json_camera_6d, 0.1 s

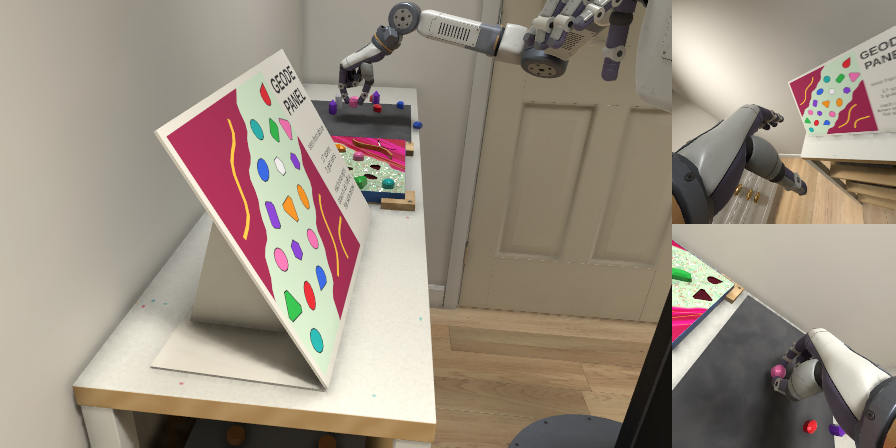R 43 -307 1348, -6 88 47, -98 -15 16, 8, tips 15 30 124, 15 61 125, 7 44 65, -10 41 57, -21 41 52. L 248 -176 566, -34 89 30, 86 15 49, 96, tips 15 12 123, 21 -106 124, 4 -106 125, -13 -107 122, -28 -104 102. Base. Camera 1257, 2 -89 -45
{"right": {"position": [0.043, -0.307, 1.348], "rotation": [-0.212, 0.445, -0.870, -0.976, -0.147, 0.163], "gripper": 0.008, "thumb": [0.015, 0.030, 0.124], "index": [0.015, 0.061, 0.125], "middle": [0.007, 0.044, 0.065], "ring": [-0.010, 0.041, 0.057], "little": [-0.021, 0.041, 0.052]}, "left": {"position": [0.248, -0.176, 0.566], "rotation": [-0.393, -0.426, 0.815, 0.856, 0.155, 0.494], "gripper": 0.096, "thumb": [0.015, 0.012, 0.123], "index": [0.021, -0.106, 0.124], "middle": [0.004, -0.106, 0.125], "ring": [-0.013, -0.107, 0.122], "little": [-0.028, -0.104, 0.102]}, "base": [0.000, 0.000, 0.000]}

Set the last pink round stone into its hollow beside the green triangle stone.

{"right": {"position": [0.036, -0.275, 1.284], "rotation": [-0.238, 0.437, -0.867, -0.970, -0.152, 0.189], "gripper": 0.000, "thumb": [0.017, 0.041, 0.121], "index": [0.017, 0.050, 0.122], "middle": [0.007, 0.044, 0.063], "ring": [-0.011, 0.042, 0.056], "little": [-0.021, 0.041, 0.051]}, "left": {"position": [0.248, -0.176, 0.566], "rotation": [-0.393, -0.427, 0.814, 0.856, 0.155, 0.494], "gripper": 0.096, "thumb": [0.015, 0.012, 0.123], "index": [0.021, -0.106, 0.124], "middle": [0.004, -0.106, 0.125], "ring": [-0.013, -0.107, 0.122], "little": [-0.028, -0.104, 0.102]}, "base": [0.000, 0.000, -0.001]}
